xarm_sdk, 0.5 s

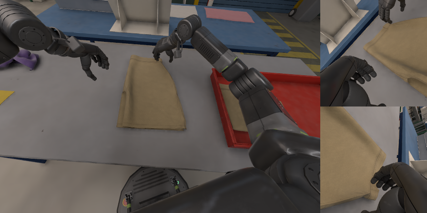R 666 -224 73, 27 -22 -94, 54 84 -4, 56, tips 15 11 125, 21 83 125, 4 82 125, -12 83 122, -28 85 109. L 558 87 140, -1 -2 -100, -79 62 -1, 56, tips 15 -12 124, 21 -83 125, 4 -82 125, -12 -83 122, -28 -86 109. Base. Head -17 49. Camera 143 -24 459, 51 -19 -84, -29 -96 5
right.set_servo_cartesian([666.2, -224.1, 72.9, -177.7, 20.5, 147.9])
right.set_gripper_position(496)
right.move_thumb(14.8, 11.5, 124.6)
right.move_index(21.3, 82.6, 125.2)
right.move_middle(3.6, 82.4, 125.4)
right.move_ring(-12.2, 82.8, 121.5)
right.move_little(-28.0, 85.4, 109.3)
left.set_servo_cartesian([558.3, 86.8, 140.2, -179.5, -1.2, -128.2])
left.set_gripper_position(494)
left.move_thumb(14.7, -11.6, 124.2)
left.move_index(21.3, -82.6, 125.2)
left.move_middle(3.8, -82.4, 125.0)
left.move_ring(-12.4, -83.2, 121.5)
left.move_little(-27.9, -85.5, 109.4)
base.move(0.0, 0.0, 0.0)
head.move(-17.2, 48.6)

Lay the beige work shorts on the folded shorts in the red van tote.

right.set_servo_cartesian([608.4, -222.1, 72.7, -182.1, 14.1, 130.9])
right.set_gripper_position(549)
right.move_thumb(14.7, 8.7, 124.6)
right.move_index(21.3, 84.4, 125.2)
right.move_middle(3.6, 85.2, 125.4)
right.move_ring(-12.4, 85.6, 121.5)
right.move_little(-27.1, 87.1, 109.3)
left.set_servo_cartesian([550.9, 53.9, 131.7, -179.1, -3.0, -125.2])
left.set_gripper_position(547)
left.move_thumb(14.7, -8.9, 124.2)
left.move_index(21.3, -84.4, 125.1)
left.move_middle(3.7, -85.2, 125.0)
left.move_ring(-12.5, -86.3, 121.5)
left.move_little(-27.5, -87.4, 109.4)
base.move(0.1, 0.0, 0.0)
head.move(-17.3, 48.6)
